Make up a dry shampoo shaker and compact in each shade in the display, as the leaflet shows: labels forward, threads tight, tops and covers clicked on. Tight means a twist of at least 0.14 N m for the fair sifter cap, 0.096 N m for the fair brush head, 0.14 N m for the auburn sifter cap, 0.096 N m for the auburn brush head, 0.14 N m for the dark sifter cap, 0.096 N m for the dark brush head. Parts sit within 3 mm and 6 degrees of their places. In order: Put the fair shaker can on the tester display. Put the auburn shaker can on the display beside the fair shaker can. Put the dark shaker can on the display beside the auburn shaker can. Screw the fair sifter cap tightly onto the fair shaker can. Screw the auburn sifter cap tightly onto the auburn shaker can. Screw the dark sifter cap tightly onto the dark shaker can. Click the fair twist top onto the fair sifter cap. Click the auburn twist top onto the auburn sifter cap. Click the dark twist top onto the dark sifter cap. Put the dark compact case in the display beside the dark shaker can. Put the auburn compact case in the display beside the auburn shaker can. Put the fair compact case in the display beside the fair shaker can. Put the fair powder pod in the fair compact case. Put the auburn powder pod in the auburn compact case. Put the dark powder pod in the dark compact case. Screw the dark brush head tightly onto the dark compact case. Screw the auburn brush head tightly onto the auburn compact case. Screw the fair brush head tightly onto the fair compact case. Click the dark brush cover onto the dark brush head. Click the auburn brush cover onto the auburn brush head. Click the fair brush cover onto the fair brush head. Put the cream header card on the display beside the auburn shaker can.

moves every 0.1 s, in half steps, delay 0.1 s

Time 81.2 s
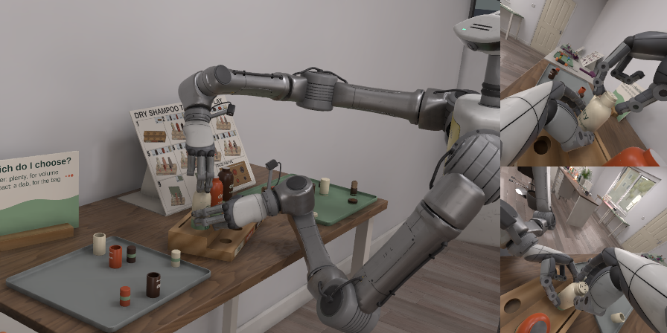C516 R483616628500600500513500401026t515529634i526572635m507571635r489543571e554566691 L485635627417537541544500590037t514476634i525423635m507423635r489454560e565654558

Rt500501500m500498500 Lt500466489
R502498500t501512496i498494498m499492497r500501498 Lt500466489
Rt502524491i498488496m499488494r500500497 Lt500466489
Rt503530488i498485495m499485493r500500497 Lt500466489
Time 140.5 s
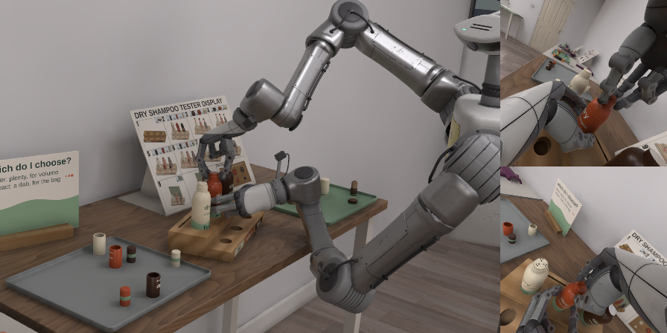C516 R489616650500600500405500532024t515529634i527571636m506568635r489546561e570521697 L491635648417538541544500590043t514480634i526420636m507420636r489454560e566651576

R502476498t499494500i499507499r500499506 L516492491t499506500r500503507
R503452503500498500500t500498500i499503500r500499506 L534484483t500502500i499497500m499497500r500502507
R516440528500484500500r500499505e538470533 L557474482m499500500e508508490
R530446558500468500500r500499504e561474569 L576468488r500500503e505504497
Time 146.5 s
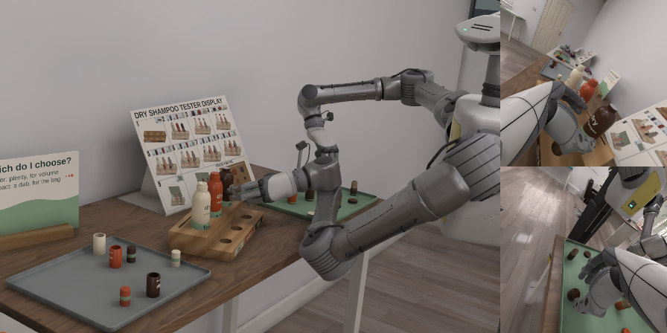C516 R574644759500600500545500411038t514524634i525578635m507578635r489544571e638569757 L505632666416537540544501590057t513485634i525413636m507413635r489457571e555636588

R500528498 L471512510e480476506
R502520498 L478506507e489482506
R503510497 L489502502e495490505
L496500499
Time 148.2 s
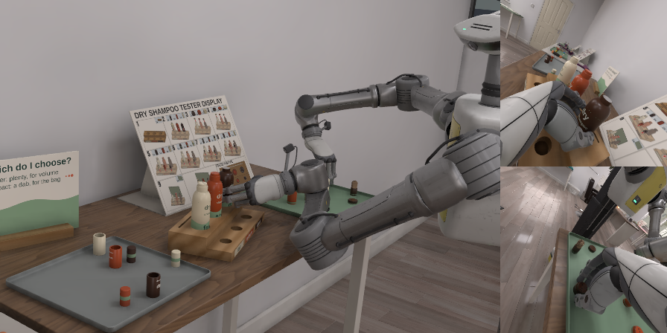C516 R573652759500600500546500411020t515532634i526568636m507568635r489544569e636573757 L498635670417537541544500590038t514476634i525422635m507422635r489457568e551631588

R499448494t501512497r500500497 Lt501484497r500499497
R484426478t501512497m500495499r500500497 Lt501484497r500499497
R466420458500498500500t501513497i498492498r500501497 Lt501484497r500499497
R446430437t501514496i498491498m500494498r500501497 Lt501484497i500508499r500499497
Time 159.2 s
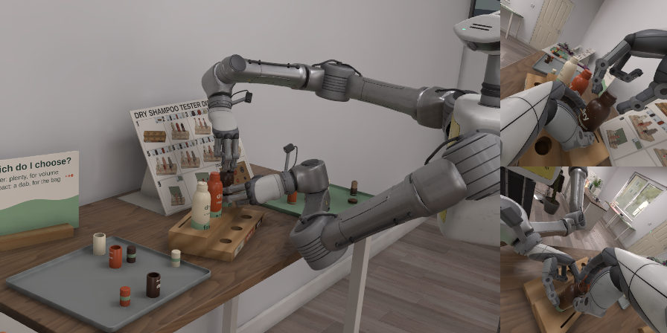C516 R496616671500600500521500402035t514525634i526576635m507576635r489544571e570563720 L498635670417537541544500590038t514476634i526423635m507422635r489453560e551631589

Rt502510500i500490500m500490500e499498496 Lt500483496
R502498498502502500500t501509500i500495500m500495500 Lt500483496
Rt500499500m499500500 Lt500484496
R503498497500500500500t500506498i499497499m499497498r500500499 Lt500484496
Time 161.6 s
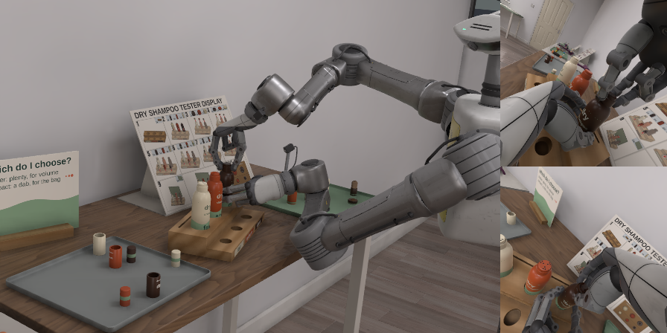C516 R496616670500600499411501545019t516532634i526566635m507568635r489546560e578551727 L498635669417537541544500590038t514476634i526423635m507422635r489453560e551631588

R500498498504608499500t501520493 Lt500483496
R500498498504608499500t500520494m500490496e439484405 Lt500483496
R502500498503608497500t500520494e449452390 Lt500483496
R502498498503596497500t500520494e461436389 Lt500483496
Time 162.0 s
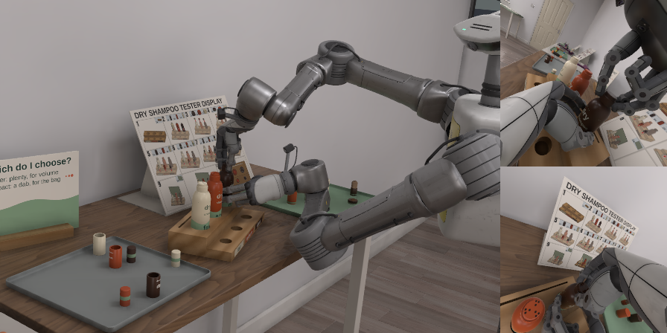C516 R496616670499600499468501595019t516532634i526566635m507568635r489546560e565548710 L498635670417537541544500590038t514476634i526423635m507422635r489453560e551631589

R502496498502580498500t500520493e471446399 Lt500484496
R502496498502550500500t500520493 Lt500483496
R502496498502522500500t500520493e489494467 Lt500483496
Rt500520494 Lt500483496
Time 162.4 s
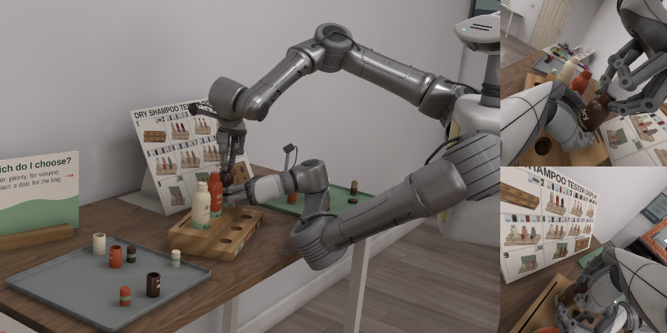C516 R496616670499600499524501597019t516532634i526566635m507568635r489546560e560537692 L497635669417537541544500590038t514477634i526423635m507422635r489453560e551631589

Rt500520494 Lt500483496
Rt500517495i499493498m499491497 Lt500481496i498509499m500509497
Rt500507498i499497499m500496499 Lt502468490i498515496m500515494r500501501
Rt500500499i500501500m501500500 Lt504459484i497521494m499520492
Rt500499500m500501500 Lt504458484i498521494m499520492
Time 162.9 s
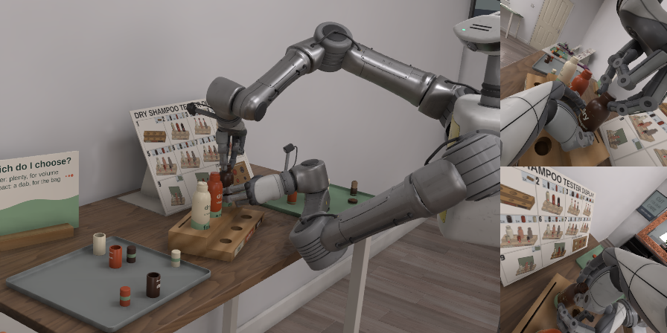C516 R496616670500600500526500597020t515531634i526566635m507568636r489546560e560536691 L497635669417537541544500590037t514476634i525423635m507423635r489454561e551631589

Ri500501500 Lt504458483i498522494m499521492r500500499
Rt500499500i500501500m500501500 Lt504458483
Rt500499500i500502500m500502500 Lt504458483r500499499
Rt499495500i500508500m500507500r500499502 Lt503460484i497521494
R500498498500498500500t499495500i500508500r500499505 Lt503462486i498520495m499519493
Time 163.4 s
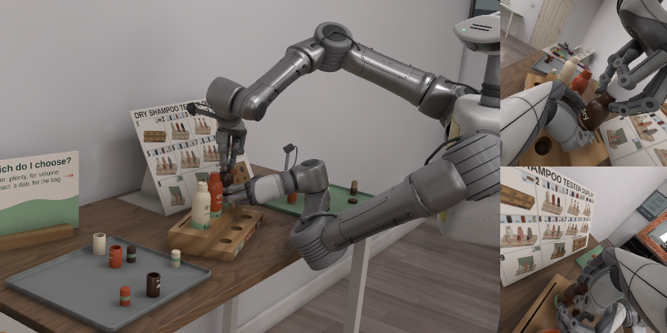C516 R496616670500600500526500597025t515529634i526569635m507571636r489546560e560536691 L498635670417537541544500590036t514475634i526423635m507423635r489453560e551631589

R500498498500480500500t499496500r500499506 Lt503464487i498519495
R502498498500454500500t500499500r500499506 Lt502465488i498518495m499518494
R504498499500428500500r500499505 Lt502467489i498517496m499517494
R503498497500412500500r500498505e533484556 Lt502468490
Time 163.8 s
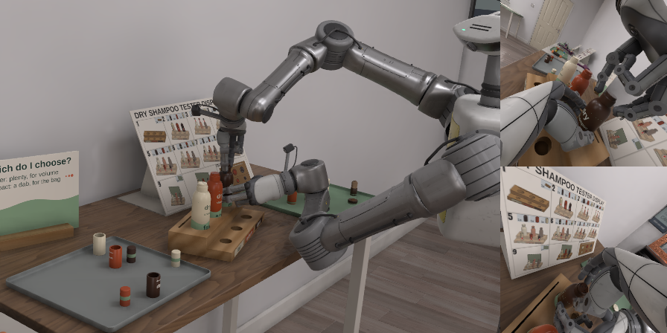C516 R496616670500600500504500600036t514525634i526576635m507577636r489545567e561535693 L497635669417537541544500590037t514475634i525423635m507422635r489453560e551631589

R503498497500404500500r500499503 Lt502469490i498516496m500516495
R503498497500402502500 Lt502469490
R504498499500402502500e550500579 Lt502469490
R504498499498400502500 Lt502468490m499516494
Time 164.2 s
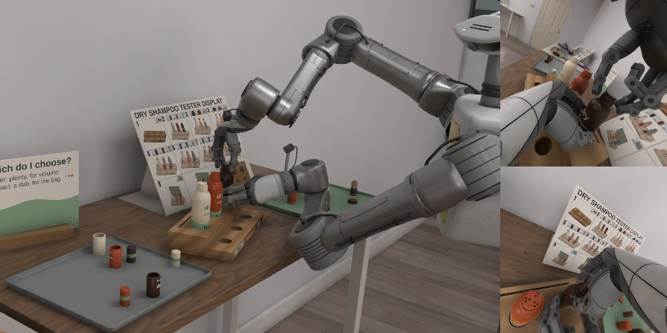C516 R496616670500600501440499580036t514525634i526576635m507577636r489543571e569532707 L498635669417537541544500590037t514476634i525423636m507422635r489453560e551631589

R503498497498400500500 Lt502467489i499517496m499517494
R502498498498402500500e552516569 Lt502467489
R502498498498402502500 Lt502467489
R504498499498402502500e543506544 Lt502467489
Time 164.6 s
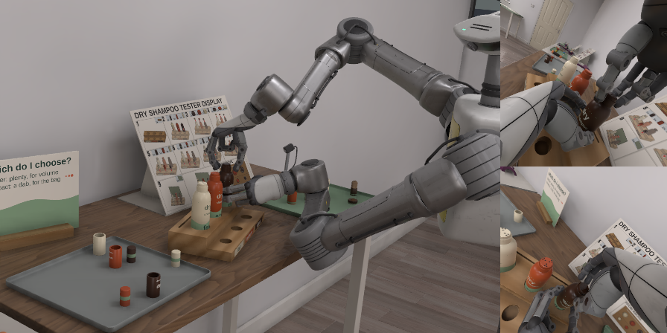C516 R496616670501600501402501521036t514525634i526576635m507577636r489543571e580534722 L498635670417537541544500590037t514476634i526423636m507422635r489453560e551631588

R502496498498410502500 Lt502467489
R500496498498422500500e513474497 Lt502468490
R500496500498430500500 Lt502468490
R498494500498436502500 Lt502468490i498516496
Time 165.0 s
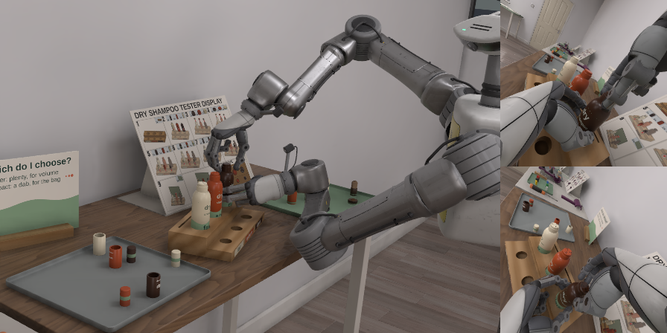C516 R497617670501600501408501460036t514525634i526576635m507577636r489543571e586532727 L498635670417537541544500590037t514476634i526423636m507422635r489453560e551631588

R498494498498440502500e492546519 Lt502468490m499516494
R503498497500440500500e488594536 Lt502468490
R504500501500438498500 Lt502469490i498515496
R504498501500438498500 Lt502469490
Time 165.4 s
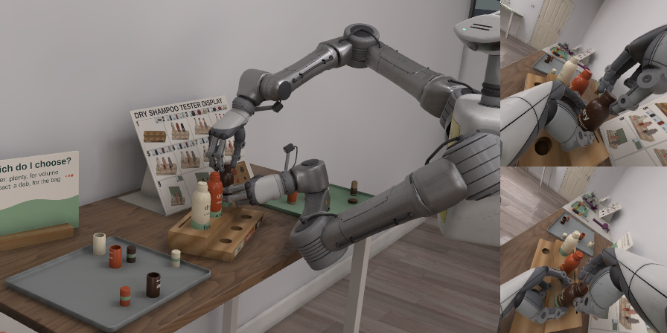C516 R496616671499600501434500425036t514525634i526577635m507577636r489543571e586538729 L498635670417537541544500590037t514476634i526423636m507423635r489453560e551631589

R503496495498452500500 Lt502469490
R503498495498476500500 Lt502468489i498516496
Lt502467489
Lt502467489
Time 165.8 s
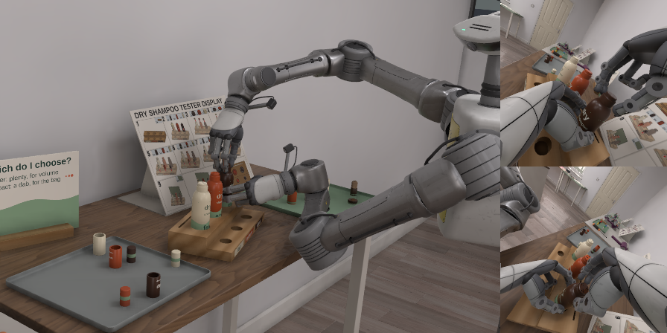C516 R496616670499600499457499410036t514525634i526576635m507577636r489543571e583549731 L497635669417537541544500590037t514476634i526423636m507423635r489453560e551631588

Lt502466489m499517494
Lt502467489
R500498498 Lt502467489
R500498498 Lt502467489m499516494
R500498498502500500500 Lt502467489
R500498498 Lt502467489
Lt502467489
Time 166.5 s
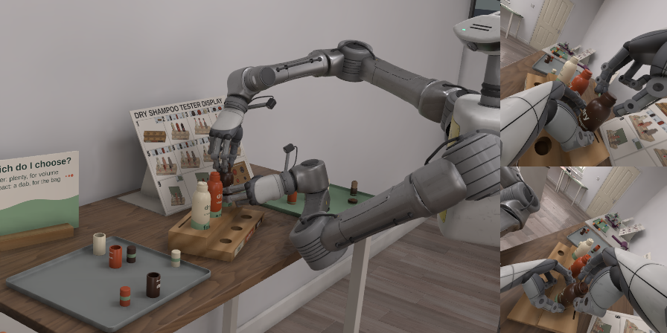C516 R496616671500600500457500410036t514525634i526576635m507577636r489543571e582549731 L498635670417537541544500590037t514476634i526423636m507423635r489453560e551631588

Lt502467489
Rt500501501i500498500m500497500 Lt502467489
Rt501505501i500494500m500494500 Lt502467489
Rt501508500i500491500m500491500 Lt502467489
Ri500492500m500494500 Lt502467489
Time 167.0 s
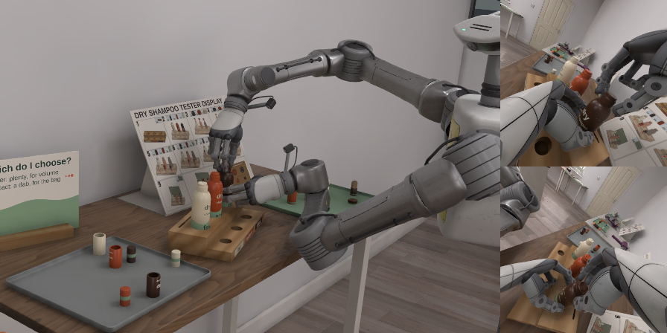C516 R496616671500600500457500410029t515527635i526573636m507573636r489543571e582549730 L498635670417537541544500590037t514476634i526423636m507423635r489453560e551631588

Rt501505500i500494500m500494500 Lt502467489
Rt500506498i499497499m499496498 Lt502467489
Rt502518495i498492497m499491496r500500498 Lt502467489
Rt503529489i498487495m499487493r500500497 Lt502467489
Rt503530488i498485494m499486493r500500497 Lt502467489
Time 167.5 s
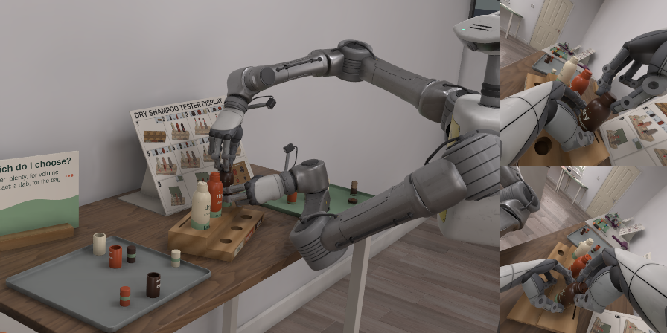C516 R496616671500600500457500410020t515532634i526568635m507568635r489544571e582549730 L498635670417537541544500590037t514476634i526423636m507423635r489453560e551631589

Rt503530488i497484494m499485493r500500497 Lt502467489
R503496497500506500500t503529489r500500497 Lt502467489
R503496497500530500500t503529489m500486494r500500497 Lt502467489
R500496498500554500500t502529489r500501497 Lt502467489
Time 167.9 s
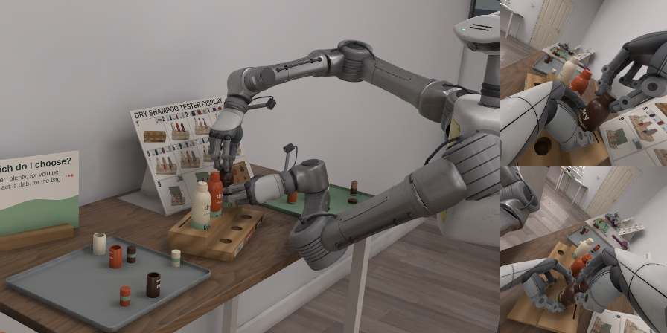C516 R496617671500600500456500410017t516533634i525567635m505566635r489544566e583549731 L497635670417537541544500590037t514476634i526423636m507423635r489453560e551631588

R501496496500568500500t502529488r500501497 Lt502467489
R503496497502570500500t502529488r500501497 Lt502467489
R503496495502572502500t502529488r500501497e508464492 Lt502467489
R503498495500576502500t502529488 Lt502467489
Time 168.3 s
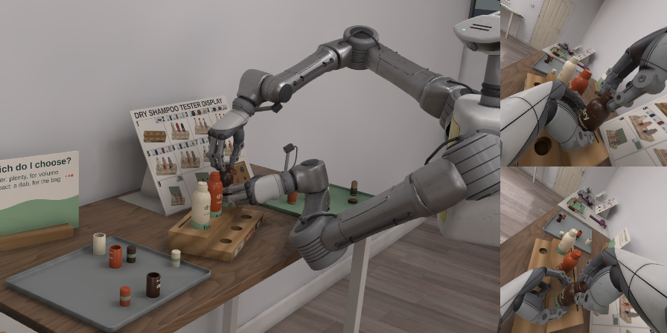C516 R496617671501600501422501437017t516533634i525567635m506566635r489545563e586537730 L497635670417537541544500590037t514476634i526423636m507423635r489453560e551631588

R503498497500578502500t502529489r500501499 Lt502467489
R501498496500586502500t502529489r500501499 Lt502467489
R499498494500596502500t501529488 Lt502467489
R499496494502604502500t501529488e447500451 Lt502467489
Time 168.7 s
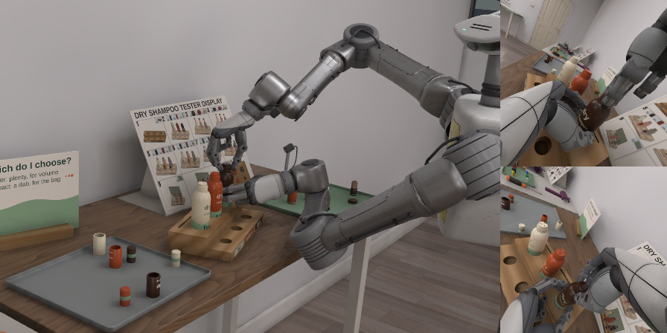C516 R496617671501600500402501481017t516533634i525567635m506566635r489546561e586538730 L498635670417537541544500590037t514476634i526423636m507423635r489453560e551631588

R499496494502606500500t501529488 Lt502467489
R499496496502606500500t501529489e434488420 Lt502467489
R501496496502606498500t501529489 Lt502467489
R501496496502606498500t501529489 Lt502467489
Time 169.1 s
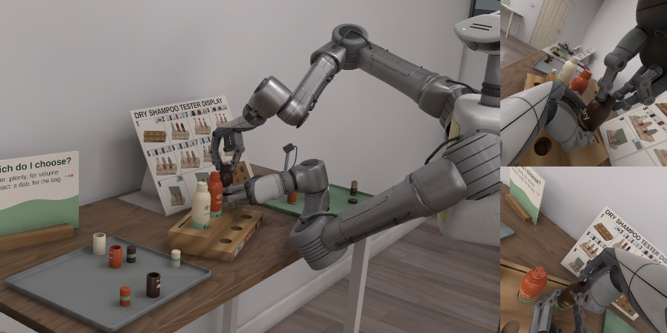C516 R496617670499600499420500560017t516533634i525567635m506566635r489546560e575538718 L497635669417537541544500590037t514476634i526423636m507423635r489453560e551631588

R501496496502606498500t501529489e438506408 Lt502467489
R503496497503596497500t501530488i498485495 Lt502467489
R503494497503578497500t500530488 Lt502468489
R505496497502554498500t500530488 Lt502468489m499517494
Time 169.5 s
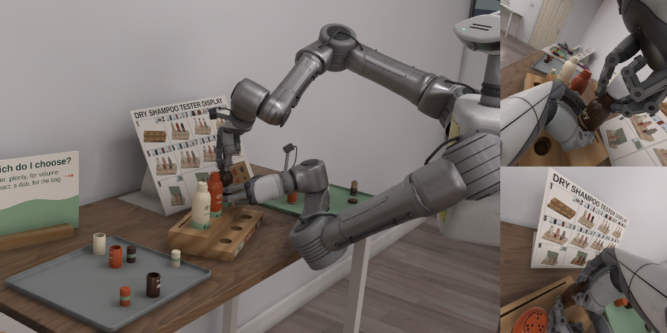C516 R495617671499600499481500598017t516533634i526566635m506566635r489546560e564538702 L497635670417537542545500589037t514476634i526423636m507422635r489453560e551631588

R504496499500532498500t500530488i497487495m500486494 Lt502468489i497518495
R502496498500516498500t500530488 Lt502467489i497519495m499517494
R502498498500508498500t500530488 Lt502467489
R503498497t500530488m499484493 Lt502466489
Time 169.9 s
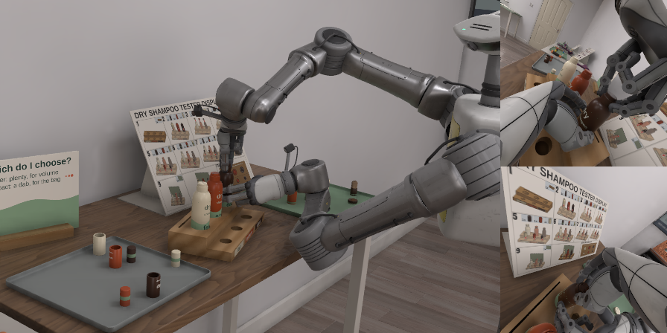C516 R495617671499600500506500600017t516533634i526565635m507568635r489546560e561540697 L498635670417537542545500589036t514475633i526422636m507423635r489453560e551631588

Rt500530488 Lt502467489
Rt500530488i497489496 Lt502467489
Rt500530488 Lt502467489
Rt500530488 Lt502467489
R502496498t500530488 Lt502467489
Rt500530488 Lt502468489
Rt499530488 Lt502468489
Rt499530488 Lt502468489
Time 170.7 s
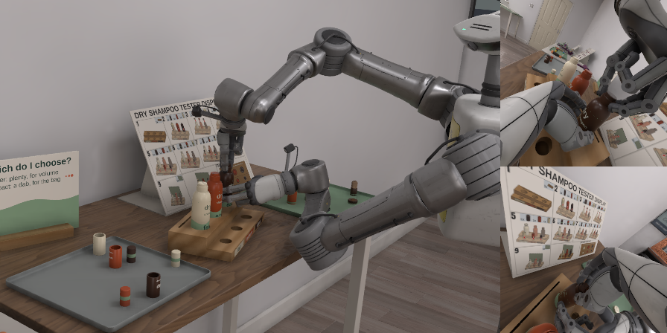C516 R495617670500600500508500600017t516533634i525565634m506568636r489546560e561540696 L498635669417537542545500589036t514475633i526422636m507423635r489453560e551631588

Rt499530488 Lt502467489
R502496498500504500500t499530488e498496491 Lt502467489
R504496499500520500500t499530488e492484470 Lt502467489
R502496498500538500500t499530488e488478450 Lt502467489
R503496497500544500500t499530488e485484446 Lt502468489
R503494497500540500500t499530488i498491497e488490452 Lt502468489
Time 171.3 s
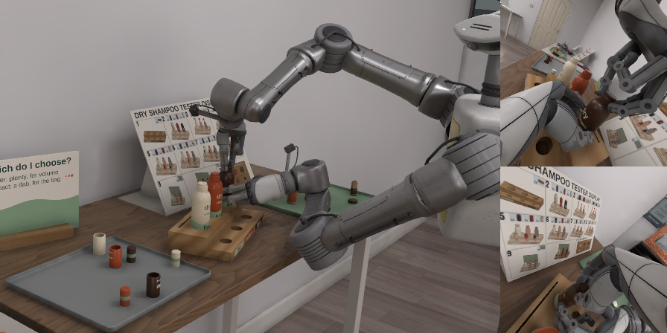C516 R496617671500600500521500598016t516533634i525563634m506568636r489546560e560537692 L498635669417537542545500589036t514475633i526423636m507423635r489453560e551631588

R502496498500528500500t498530488m500483492e490494463 Lt502468489
R502496498500518500500t498530488i499492497 Lt502467489
Rt498530488m499480491 Lt502466489
Rt498529488i499493498e498502491 Lt502466489
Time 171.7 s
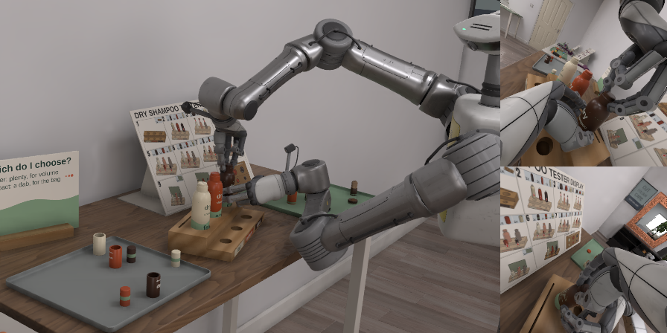C516 R495617671500600500541500591015t516534634i525561634m508569636r489546560e558534684 L498635669417537542545500589036t514475633i526423636m506423635r489453560e551631588

Rt498529488 Lt502467489
Rt498529488i499495498 L496498499t501467489
Rt498522492i499496498m499484493 Lt501467489
Rt499508498i500499499m500494498 Lt501467489
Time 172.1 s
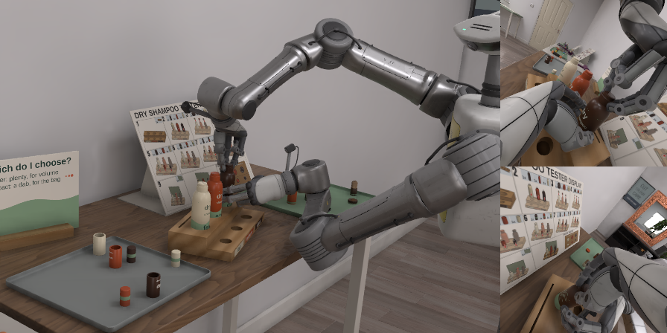C516 R496617671500600500542500591014t516535633i525559633m507569636r489546560e558534684 L498635669417537542545500589036t514475633i526423636m506423635r489453560e551632588

Rt500499500i500501500m501500500e499496487 Lt501467489
Rm500501500 Lt501467489
Rt500500499i500501500e499494485 Lt501466489
R502498498500500500500i500501500m500501500 Lt501466489
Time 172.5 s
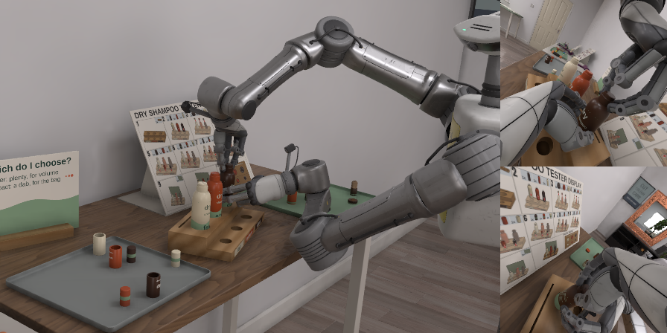C516 R496616671500600500542500591018t515532634i525561634m507571636r489546560e559532682 L498635669417537541545500589036t514475633i526423636m506424635r489453560e551632588

Rt500499499i500503500m500503499 Lt501466489
Rt499494500i500510501m500506499r500499503 Lt501467489
R502498498500496500500t499491500i500515501m500506499r500499506 Lt501467489m500516495
R504498499500478500500t499492501i500516501m500503500r500499507 Lt501467489
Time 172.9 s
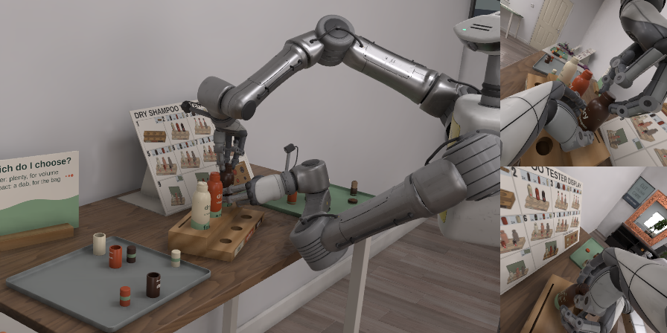C516 R496616671500600500542500591024t515530633i526566634m507574636r489546561e559531681 L498635669417537541545500590036t514475634i526423636m506424635r489453560e551632588

R504498499500454500500t500498501i500506501r500499506 Lt501467489m500515495
R507498497500434500500r500499505 Lt501467489
R505498497500422500500i500497500r500499504 Lt501467489
R505498497500416502500 Lt501467489
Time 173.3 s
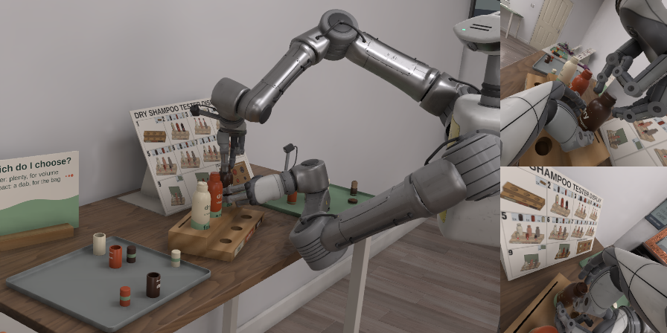C516 R496617670500600500508500600037t514524634i526578636m507577636r489544569e562528686 L498635669417537541544500590036t514475634i526423636m506424635r489453560e551631589

R505498497500418502500 Lt501467489
R505498497500426500500 Lt501467489
R505498497500442500500 Lt501467489
R505498497498466502500 Lt500467489
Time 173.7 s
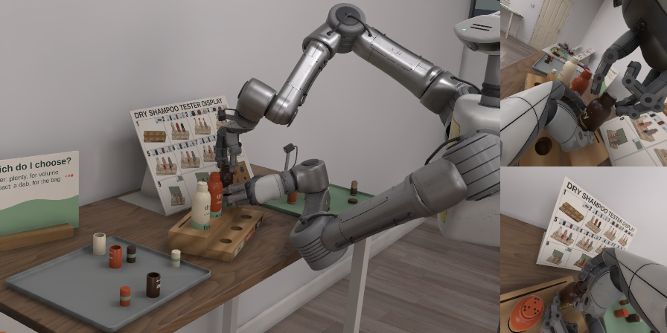C516 R497616670501600501454499589036t514524634i526577635m507577636r489544571e568524697 L498635669417537541544500590036t514475634i526423636m507424635r489453560e551631588

Lt500467489
R500498498500498500500 Lt500467489
Lt500467489
Lt500467489
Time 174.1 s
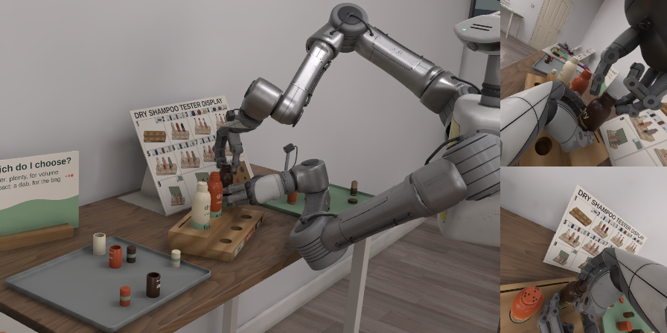C516 R497616670500600500445500584036t514524634i526577635m507577636r489544571e571524702 L498635669417537541544500590036t514475634i526423636m507424635r489453560e551631588

R502498498t500502500i500499500m500498500 Lt500467489
R500498502t501505500i500496500m500494500 Lt500467489
R497498505t501508500i500492500m500491500 Lt500467489
Rt502510500i500490500 Lt500467489
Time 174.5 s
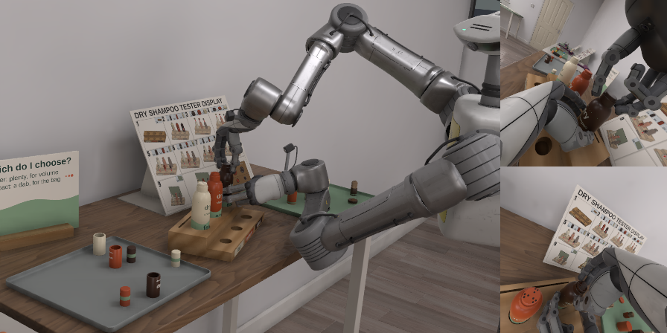C516 R496616671500600500445500584030t515528634i526574635m507573636r489544571e570524702 L498635669417537541544500590036t514475634i526423636m507424635r489453560e551631589

Rt501504500i500496500m500494500 Lt500467489
Rt500500499m500499500 Lt500467489
Rt501511496i499495498m500495497r500500499 Lt500467489
Rt502524492i498489496m499490495r500500497 Lt500467489
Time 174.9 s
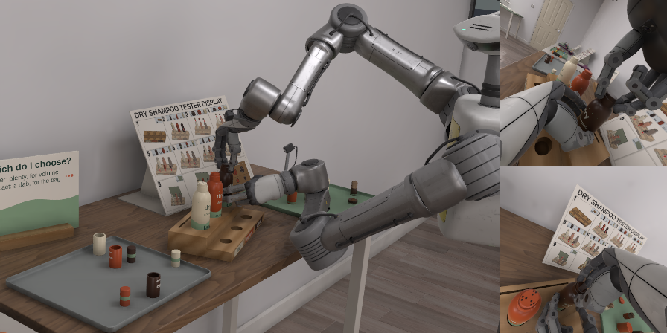C516 R496616671500600500445500584022t515530634i526569636m507567636r489544571e571524702 L498635669417537541544500590036t514475634i526423636m507424635r489453560e551631589

Rt503531488i498485495m499487493 Lt500467489
Rt502526491i498487496m499490496r500500497 Lt500467489
R500496498500506502500t501520494i498489497m500493498r500500497 Lt500468489
R501496496500536502500t501519494r500500497 Lt500468489
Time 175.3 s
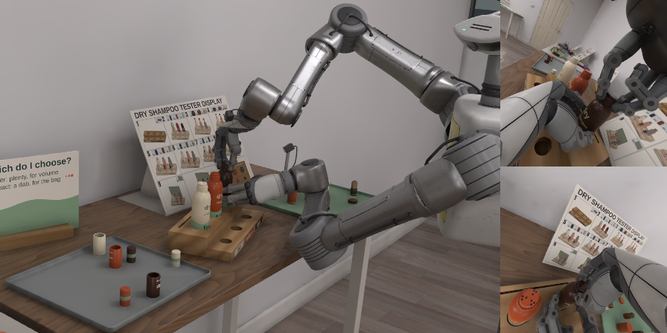C516 R496617671500600500446500584017t516534633i526569635m506565634r489544568e570524702 L498635670417537541544500590036t514475634i526423636m507424635r489453560e551631589

R501496496500570500500t501519494r500500497e464510441 Lt500468489i498519494
R501496494500582498500t501521493i498488496m500492496r500501497 Lt500467489
R500496492502574498500t502524491i497486495m500492496r500501497 Lt500468489
R503498495502554500500t502527490i497485495m500489495r500501497 Lt500467489
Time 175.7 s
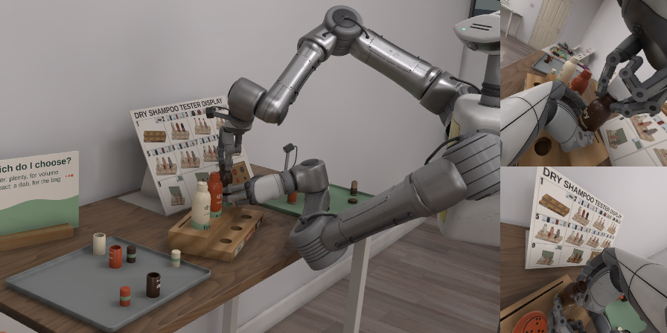C516 R496617671500600499488501599017t516533634i527569635m506564634r489544564e566526694 L497635669417537542545500589036t514475633i526423636m507424635r489453560e551631588

R503496497502532500500t502528489i497484494m500491496 Lt500467489
R503496497500514500500t502527489i496483494m500493497r500501498 Lt500467489
Rt502526489 Lt500467489i497520494
R500494498500502500500t502526489i496482493r500501499 Lt500467489
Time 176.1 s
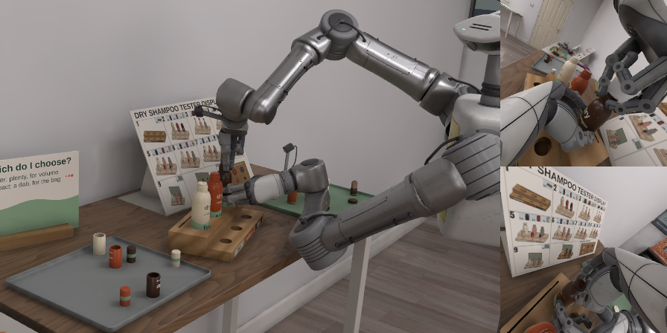C516 R496617670500600500508500600014t516535633i527570636m507561633r489546561e562528689 L497635669417537542545500589036t514475633i526422636m507423635r489453560e551631588

Rt502526490m499494497 Lt500467489
R500496498t501519493i497485495m499496498 Lt499475493i498515496m500512497
Rt500506498i498495499m500499499 Lt500491498i499505499m500504499
R500496498500502500500t500499500i499500500m501501500 Lt500501500i500499500m500499500
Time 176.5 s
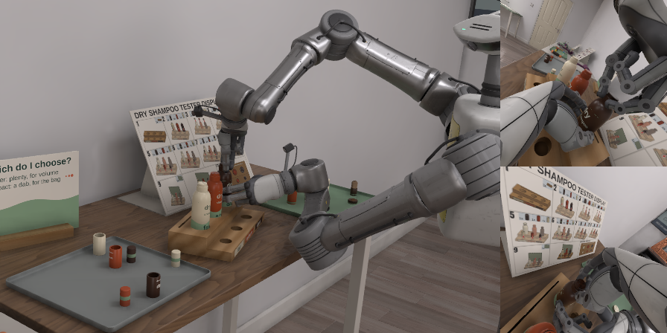C516 R496617670500600500508500600014t516536633i527570636m506561633r489546560e562528688 L497635669417537542545500589036t514475633i526422636m507423635r489453560e551631588

Ri499500500m501501500
Rt500499500i500501500m500501500
Rm500502500 Lt500501500i500499500m500499500
Rt500498499i500502499m500504500 Lt500502500i500498500m500497500
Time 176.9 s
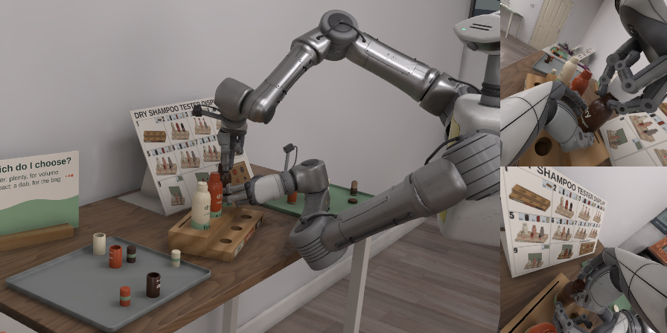C516 R496617670500600500509500600018t516533633i526573636m507563633r489546560e562528688 L498635669417537541544500590040t514477634i526420636m507422635r489453560e551631588

Rt499493500i500506499m500510501r500498503 Lt499507500i500494500m500493500r500501503
R502494498t498490501i499508500m500513502r500499506 L505496497t499509500i500492499m500491500r500503506
R502472498500498500500i499505500m500511501r500499506 L521488488t499506500i500495499m500494500r500503507
R505450497500494500500i499501500m500506501r500499506 L542480479m500498500r500502507
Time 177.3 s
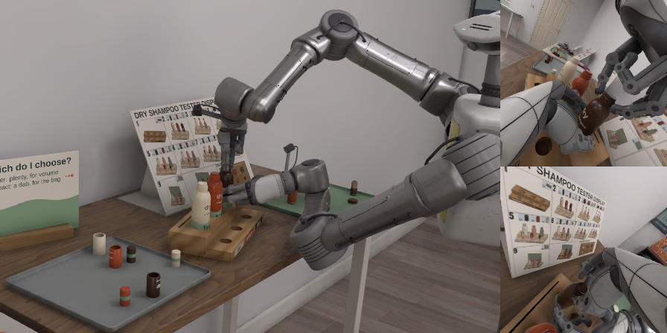C516 R496616670500600500509500600035t515526634i526579635m507574635r489545564e562528688 L498635669417537541544500590055t513485634i526413635m507414635r489455564e551631588

R511436496501472496500r500499505e526462514 L566470463500504500500r500501505e539550480
R519438496499446494500i500499500r500499504e538456531 L577460447498510498500e564576469
R525444497498432491500m500501500e546460549 L565456426497522495500r500500502e553578438
R529454498496430491500e549470558 L541456409495536493500e531566408
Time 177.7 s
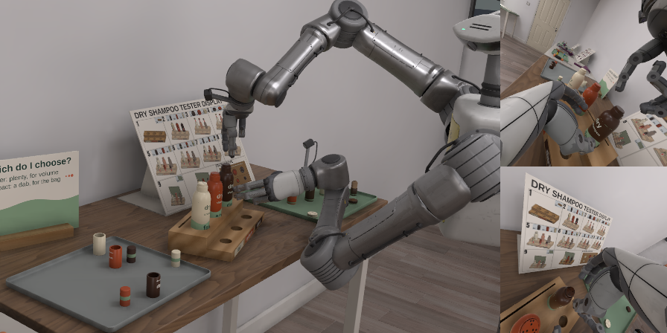C516 R498604670503600500482501598040t514523634i525579635m507578635r489544570e568520692 L512628661420539546550499587057t513486634i526413635m507413635r489457570e558640584

R528462496494430490500r500500501e549480564 L505462395492542492500
R530464494492430492500e555484567 L478466389490544492500
R531466497492430492500 L459470390488544491500
R535466498491430494500 L454472393488544491500
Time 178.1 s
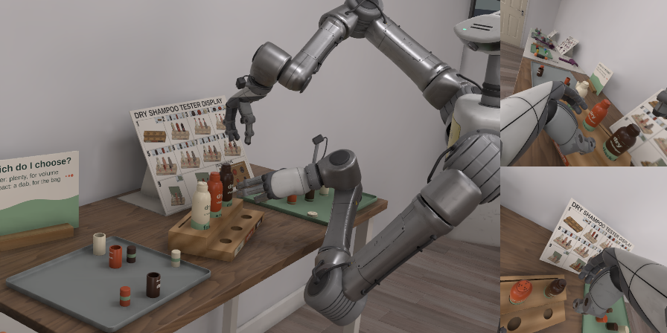C516 R505596670510600499436507577040t514523634i525579635m507579635r489543571e579514705 L512621641441548565574500567057t513486634i526413635m507413635r489457571e558649561

R539466498489430493500 L454472395484544490500e468468348
R543468499487432493500 L456472396482544490500e469448344
R544472497487432493500 L462470393477544491500e473434343
R546476498487430493500 L469472391475544492500e483420345
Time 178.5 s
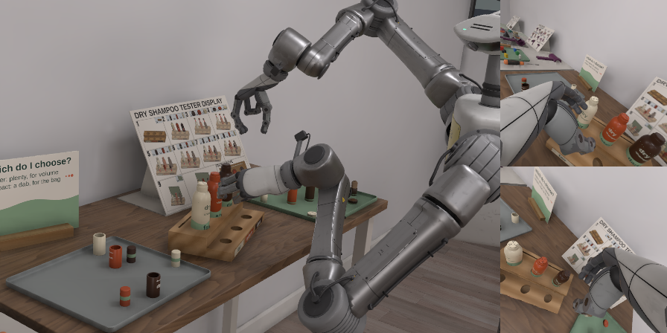C516 R513589669515599499408514536040t514523634i525579635m507579635r489543572e592514719 L503616620468560573591500540057t513486634i526413635m507413635r489457571e552643529

R549484501485430495500 L479474391471544493500e495408349
R552492503483432494500 L489474391468544495500e505394356
R552506507483432494500 L501472394464544496500
R547520508482430496500 L507474393462544498500
